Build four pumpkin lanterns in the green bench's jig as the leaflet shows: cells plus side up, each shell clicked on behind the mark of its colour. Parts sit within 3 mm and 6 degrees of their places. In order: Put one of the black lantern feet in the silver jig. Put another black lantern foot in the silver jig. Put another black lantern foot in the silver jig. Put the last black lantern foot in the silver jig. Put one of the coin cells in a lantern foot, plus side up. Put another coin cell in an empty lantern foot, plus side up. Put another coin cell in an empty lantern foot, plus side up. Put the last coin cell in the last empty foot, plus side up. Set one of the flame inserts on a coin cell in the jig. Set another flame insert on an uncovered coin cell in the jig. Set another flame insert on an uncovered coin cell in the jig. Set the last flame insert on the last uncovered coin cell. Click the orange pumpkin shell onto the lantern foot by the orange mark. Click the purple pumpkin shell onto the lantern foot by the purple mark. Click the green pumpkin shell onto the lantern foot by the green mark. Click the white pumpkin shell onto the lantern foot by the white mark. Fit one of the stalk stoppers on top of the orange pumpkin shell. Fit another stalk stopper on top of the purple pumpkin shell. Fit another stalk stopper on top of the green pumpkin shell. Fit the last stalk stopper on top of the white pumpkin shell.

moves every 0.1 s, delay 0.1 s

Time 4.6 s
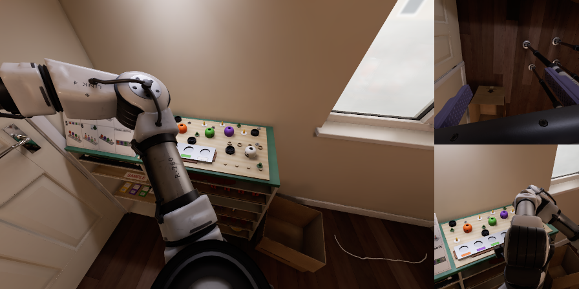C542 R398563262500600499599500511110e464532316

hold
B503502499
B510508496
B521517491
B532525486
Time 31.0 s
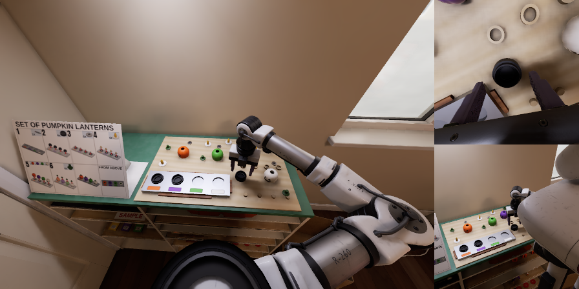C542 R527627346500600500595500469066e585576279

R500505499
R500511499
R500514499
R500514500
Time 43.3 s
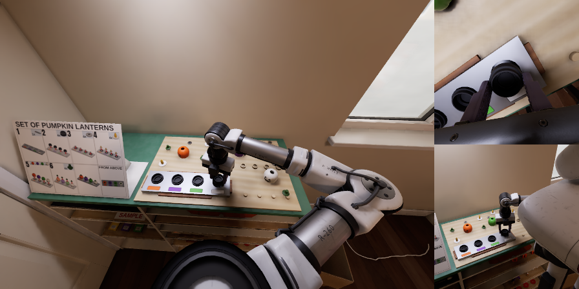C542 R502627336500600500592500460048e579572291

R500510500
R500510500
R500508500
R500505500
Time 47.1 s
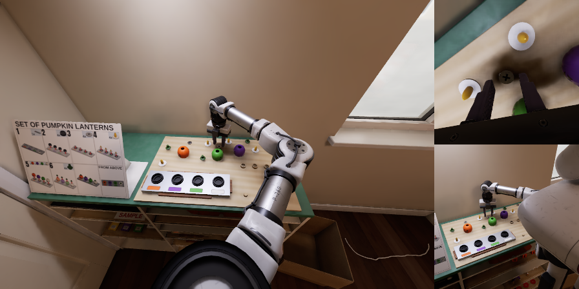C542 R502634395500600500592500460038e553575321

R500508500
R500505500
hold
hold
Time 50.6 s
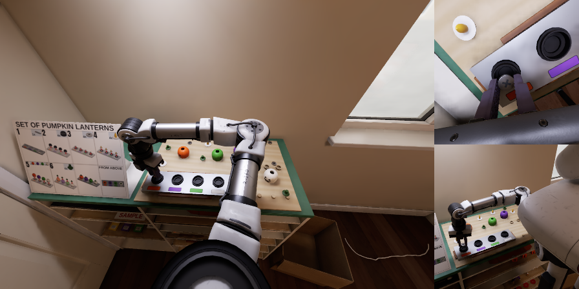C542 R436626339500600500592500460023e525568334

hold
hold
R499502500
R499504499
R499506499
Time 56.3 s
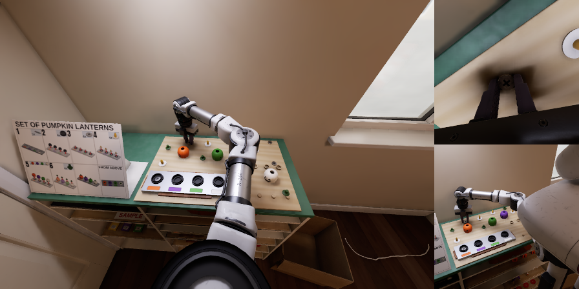C543 R461636401500600500592500460023e521576335

R499471481
R499476472
R498481463
R498488455
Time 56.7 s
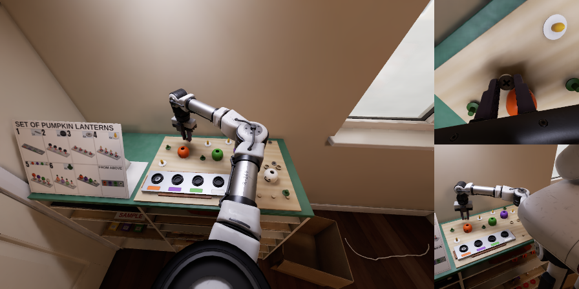C542 R460624392500600501592501460023e529569332

R497494448
R496498444e523500490
R496500442e521501490
R496501441e520501490
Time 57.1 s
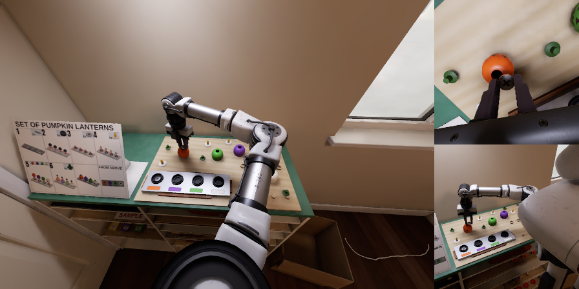C542 R459621371500600501592501460023e539568328

R497501441e516499491
R497503443498500500500e513502493
R497506448e509504495
R497510461e506504497
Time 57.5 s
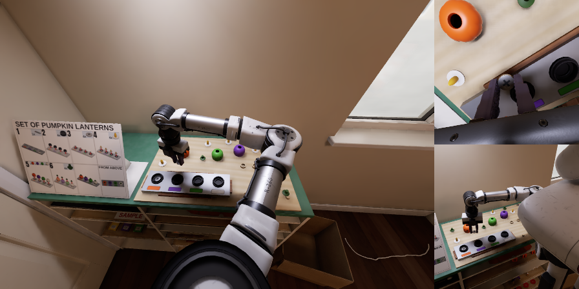C542 R459622350500600501592500460023e545568326

R498512475
R499509488
hold
hold
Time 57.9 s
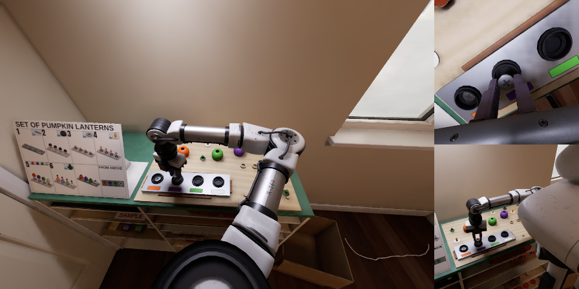C542 R458625338500600500592500460023e546569325

hold
R500502500
R500504500
R500506500
R500506500
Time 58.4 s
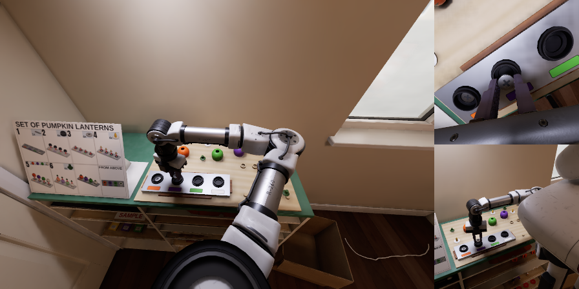C542 R458626338500600500592500460023e546570325

R500506500
R499505501
R499504501
R500502500
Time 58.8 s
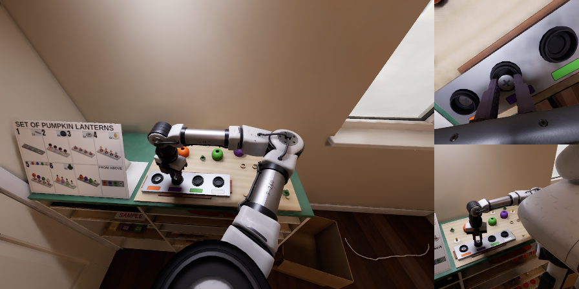C542 R458629339500600500592500460023e546571325

hold
R500501500500500500510
R500501500500500500507
hold
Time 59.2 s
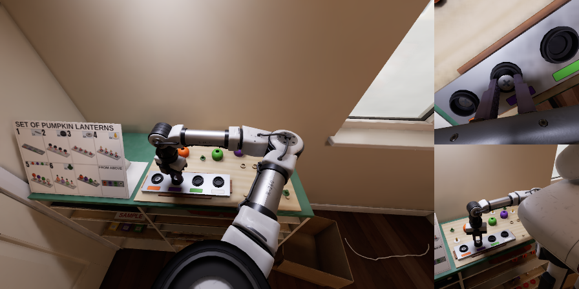C542 R458629338500600500592500460023e546571325

hold
hold
hold
hold
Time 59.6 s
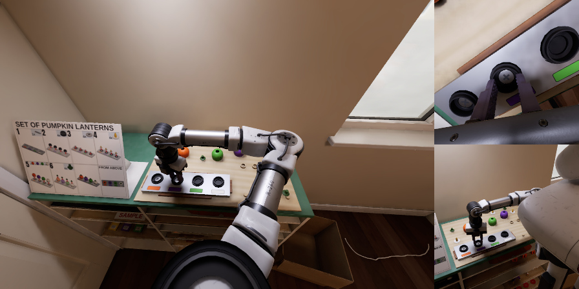C542 R458630338500600500592500460030e546571325

hold
R505491503500500500508
R513483507
R527482515500501500500
R538487521500502500500
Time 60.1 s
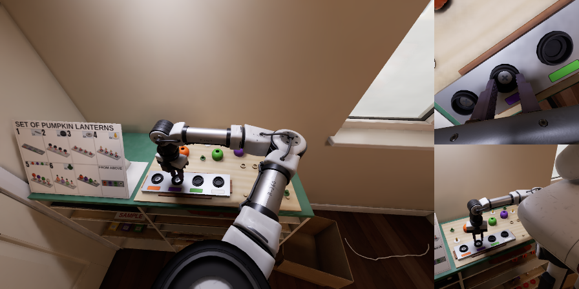C542 R460626340500600500592500460030e548570324

R547493526500502500500
R550497528500502500500
R551499528500502500500
R551500528500503499500
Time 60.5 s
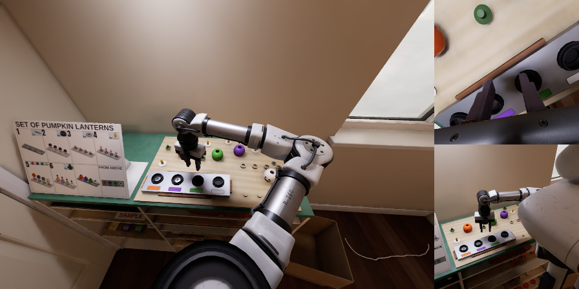C542 R480623351500600500591500458038e563569312

R551501528
R551501529500502499500e516504482
R551500529500502500500e514506484
R551500528500503500500
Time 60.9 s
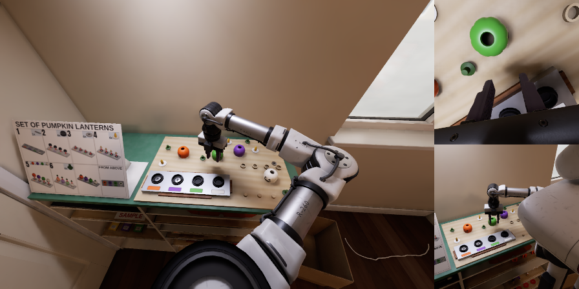C542 R498622362500600500589500455038e568570306

R551499528
R551501528501502499500
R551500528501502499500
R551500528501503500500
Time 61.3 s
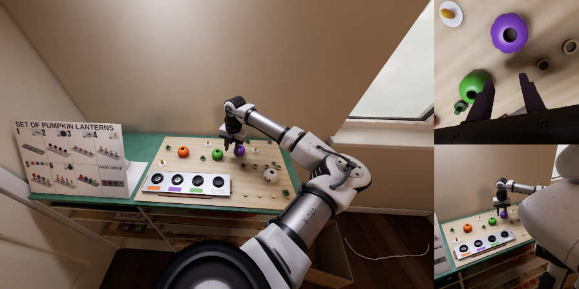C542 R519623374500600500588500452038e572571302

R551499529
R550500529500502499500
R550500529500502499500
R550500528500502499500
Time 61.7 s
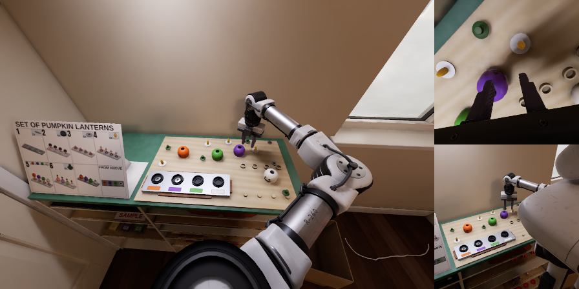C542 R540623386499600500586500450038e572571302

R551500528501503499500
R550502528
R546507527501502499500
R539512523
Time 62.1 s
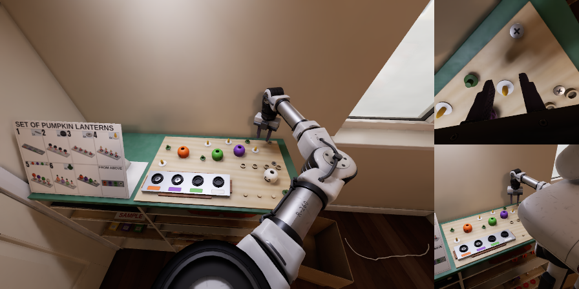C542 R564624399500600500585500447038e564571311

R526515516500501499500
R515516509500501499500
R505511505
hold
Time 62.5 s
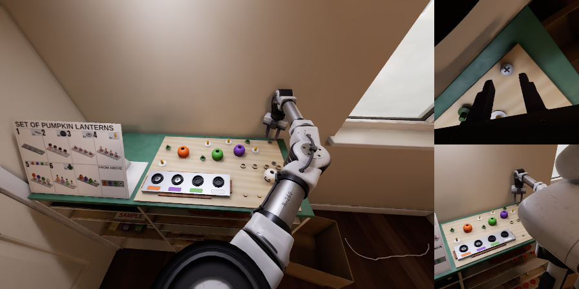C542 R573629404500600499584500445038e559573316

R499500501501500500500
hold
hold
R499505500
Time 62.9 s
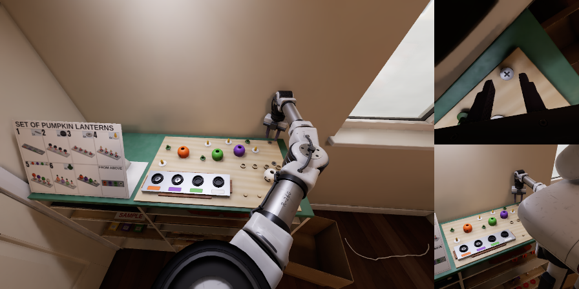C542 R573630405500600500584500445038e559574316

R500509499
R500513499
R500513500
R500512500
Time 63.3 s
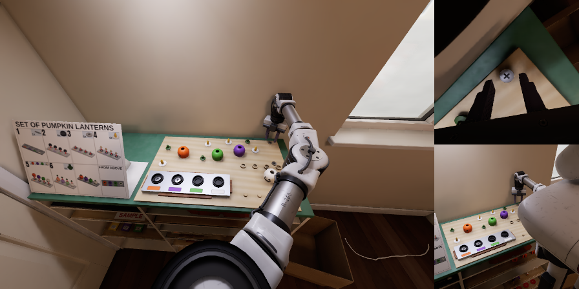C542 R573634405500600500584500445038e559576316

R501510500
R501507499
R500505500
hold
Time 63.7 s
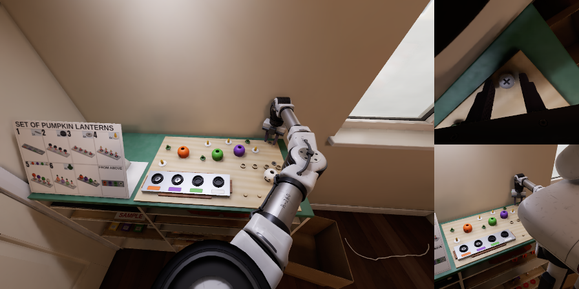C542 R573638404500600500584500445038e560578316

hold
R500500500
R500500500500500500478
hold
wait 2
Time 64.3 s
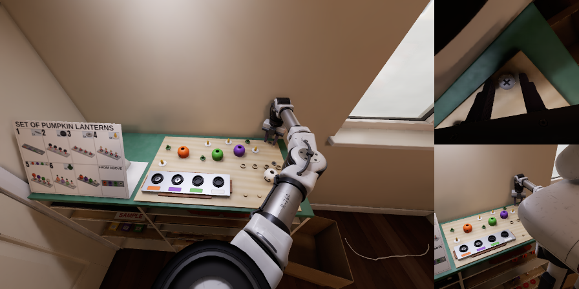C542 R573638405500600500584500445032e560578316

hold
hold
R499494499500500500490
R498484499
R495475496
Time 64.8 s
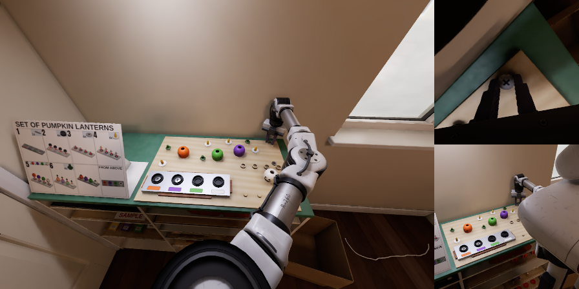C542 R573638404500600500584500445023e560578315

R489472492
R483474488
R476478484
R470484479
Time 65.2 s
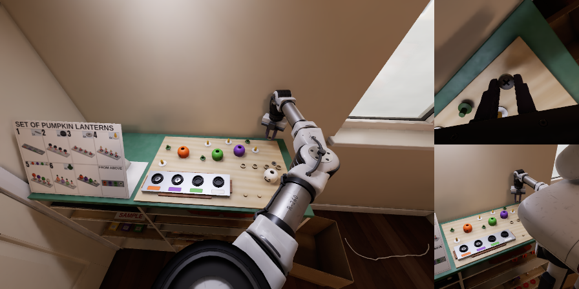C542 R569627401500600500584500445023e564572312

R464490475e517499481
R459495472
R455499470
R454501468
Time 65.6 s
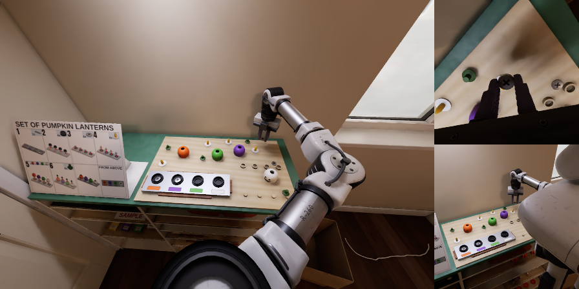C542 R553621390501600501584500445023e572570301

R454501468
R454500468
R453500469
R453500469
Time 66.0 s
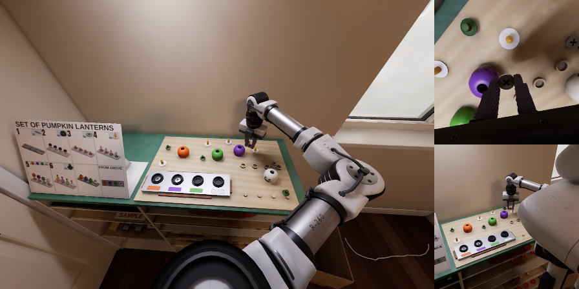C542 R537621378501600501584500445023e575570298

R453501468
R454501468
R454500469
R454500469
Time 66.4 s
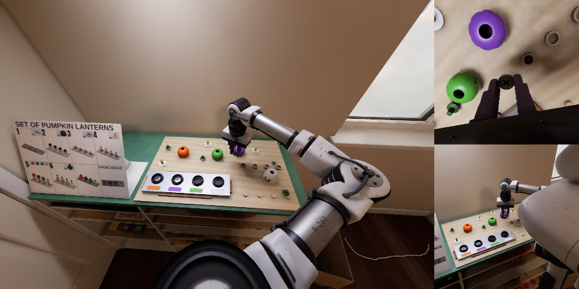C542 R518621365501600501584500445023e576570297

R453500469
R454500468
R454500468
R456502469500500501500
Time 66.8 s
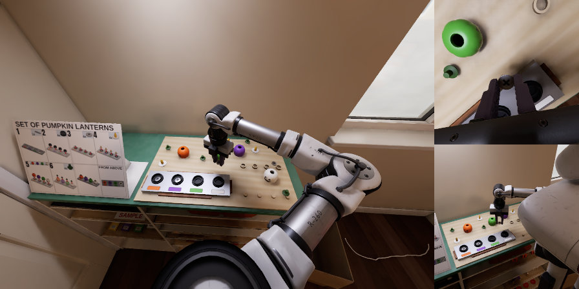C542 R500621352501600500584499445023e573568301

R457505471
R465508476e486506518
R476511484e489509514
R488510492499500501500e494506507
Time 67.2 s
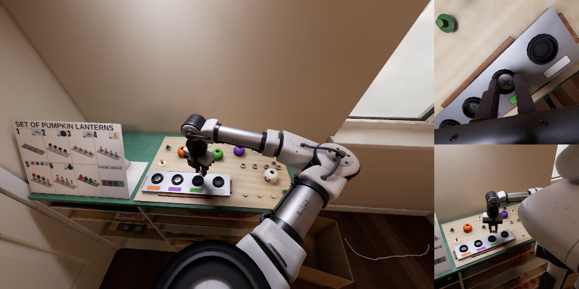C542 R482624339501600501584500445023e566569309

R496505497e498502502
hold
hold
hold
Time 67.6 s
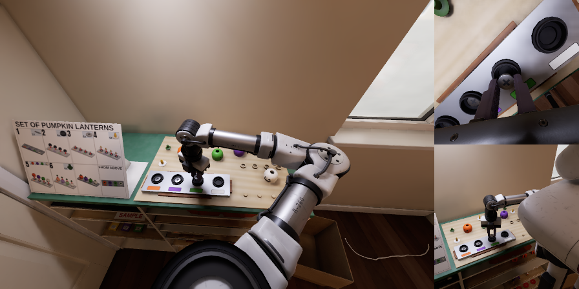C542 R480625337500600500584500445023e565570310

R500502500
R500504500
R500506500
R500506500
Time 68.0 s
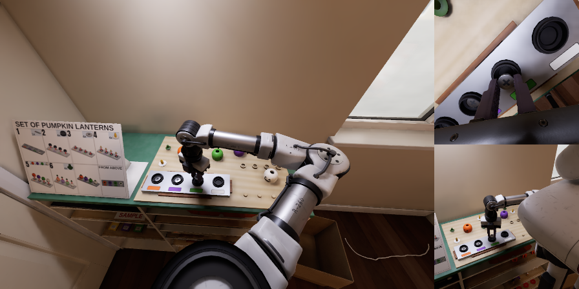C542 R480627337500600500583500445023e565570310

R500506500
R500505500
R500504500
R500503500
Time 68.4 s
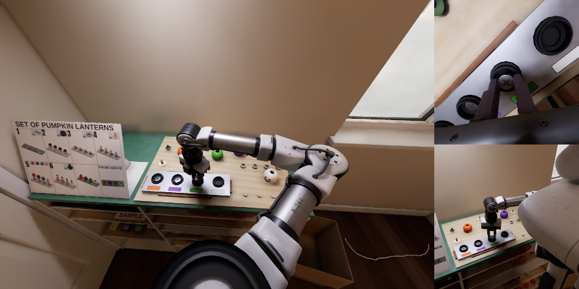C542 R480629337500600500584500445023e565571310

hold
R500500500500500500510
R500500500500500500507
hold
hold
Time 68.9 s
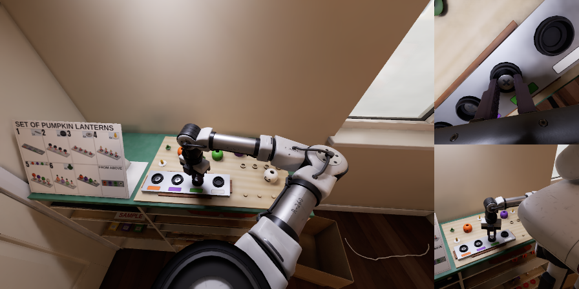C542 R480629337500600500584500445027e565572310

hold
hold
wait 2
R506491502500502500508
R513484504500505500500
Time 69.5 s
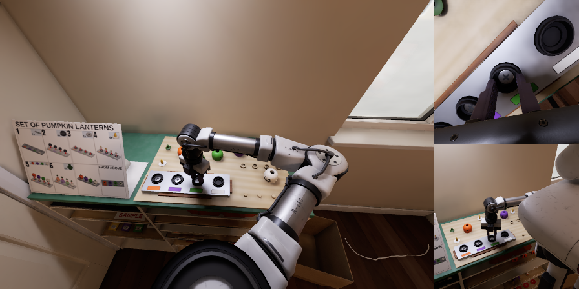C542 R480629337500600500583500445030e566571309

R524483507500511500500
R532488510500516500500
R537492512500519500500
R538496511500520500500
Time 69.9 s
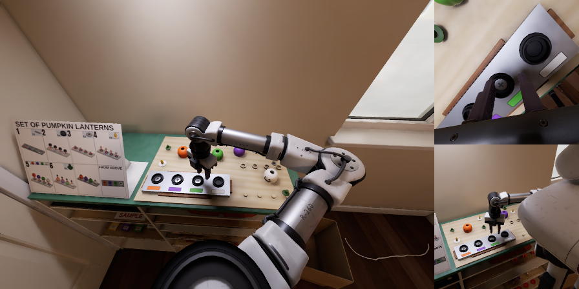C542 R490623341500600500573500431038e572568301

R538498511500520500500
R538500511500520499500
R538500512500520499500
R538500512500520500500
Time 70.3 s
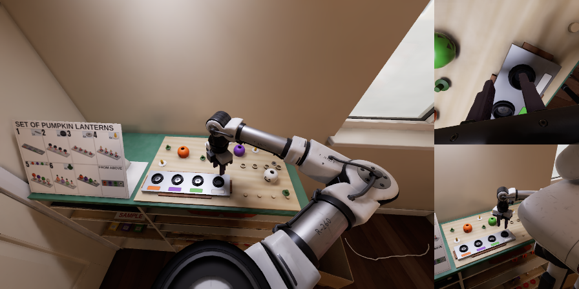C542 R506622346500600500550500413038e579568292

R538500511500520500500
R537501511500520500500
R538500512501520499500e507504485
R538500512501520499500e506502486
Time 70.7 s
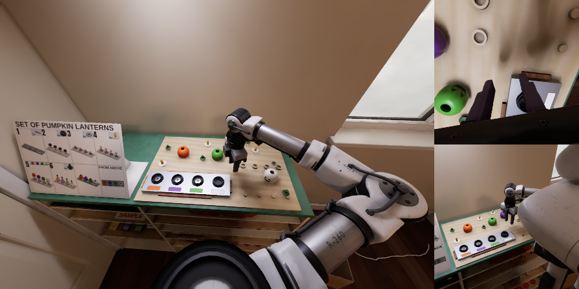C542 R520622350499600500527500404038e582568286

R538500511500520500500
R538500511500520500500
R538500512500519499500
R538500512501519499500
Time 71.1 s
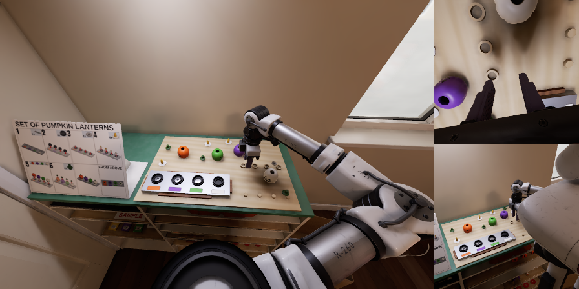C542 R535622355499600500498500400038e584568280

R538500512501520500500
R538501511501520500500
R538502511500520499500
R537504511500520499500
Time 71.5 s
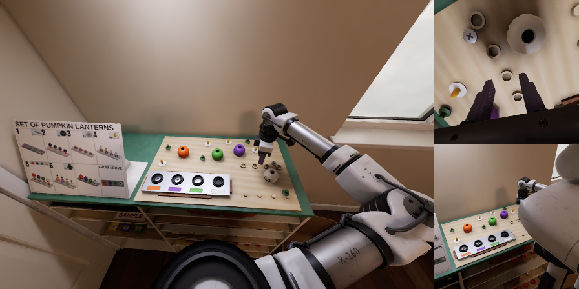C542 R553623361500600500467500406038e585568277

R536507511500520500500
R534511510500519500500
R525515508500514499500
R515516505501509499500
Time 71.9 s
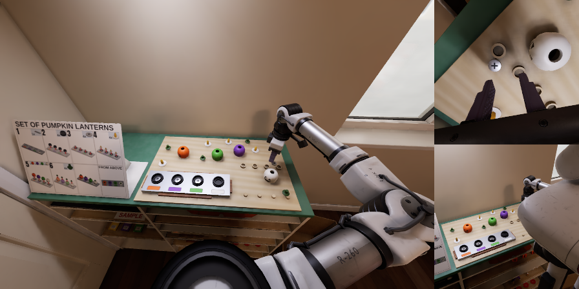C542 R567626365499600499442499418038e585570278

R506511502
hold
R500501500500500500500
R500500500
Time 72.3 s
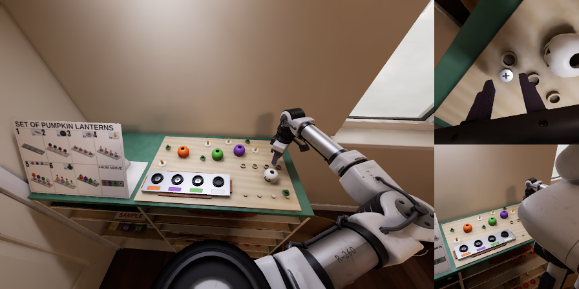C542 R569630366500600500438500421038e585571278

hold
R500504501
R500508501
R500512501
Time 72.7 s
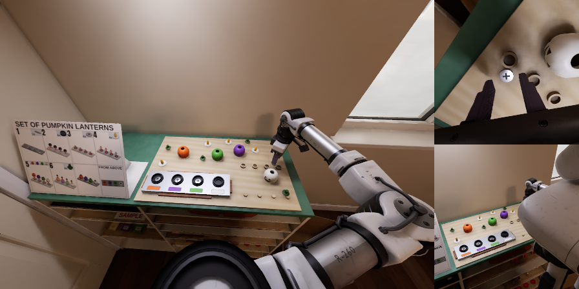C542 R569632366500600500438500422038e585572278

R500513501
R500512501
R500510500
R500507500
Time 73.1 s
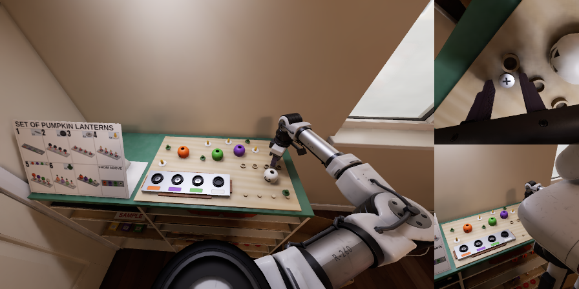C542 R569636367500600500438500422038e585574278

R500504500
hold
R500501500500500500478
hold
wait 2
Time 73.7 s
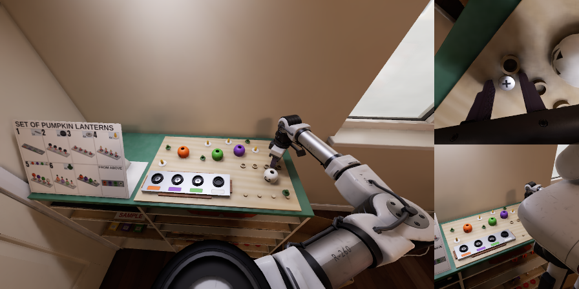C542 R569637367500600500438500422031e585575279

hold
hold
R500499500500500500490
R498490500500500500490
R496478499
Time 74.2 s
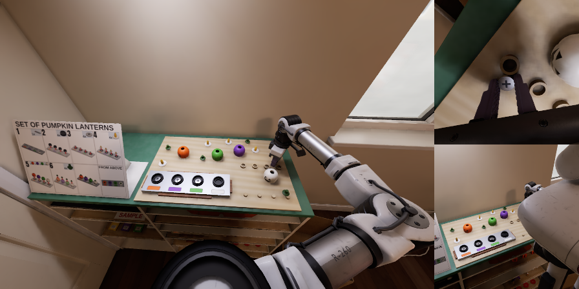C542 R569637367500600500438500422023e585575278

R490471496
R483471493e501489495
R474476489
R467481486
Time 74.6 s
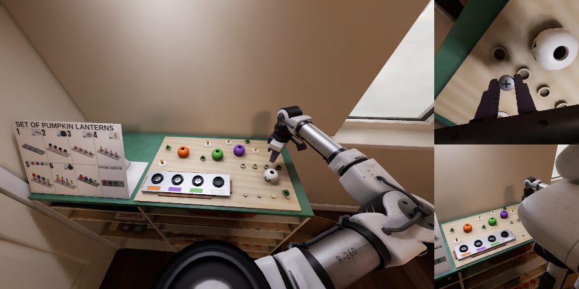C542 R563625364500600500438500422023e585570277

R460488483
R454493481
R449498478
R447499478
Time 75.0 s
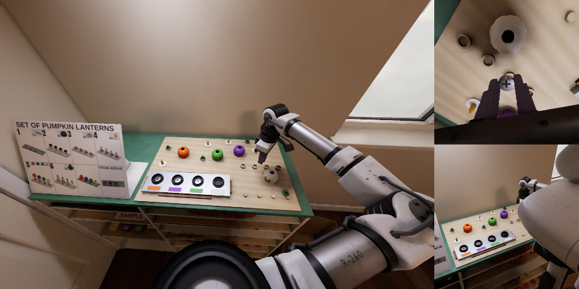C542 R547622357500600500438500421023e586567276

R447500478
R447500478
R447500477
R447501477
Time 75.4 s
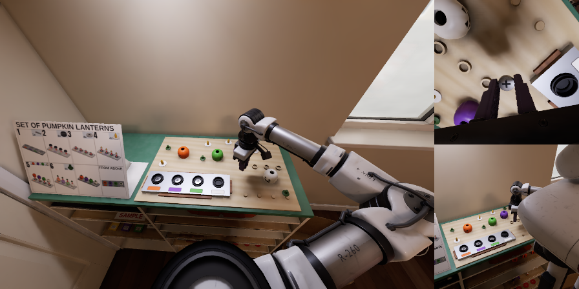C542 R526622347501600500438500422023e584565279

R449503479
R453506481
R465510485
R478511490500500501500
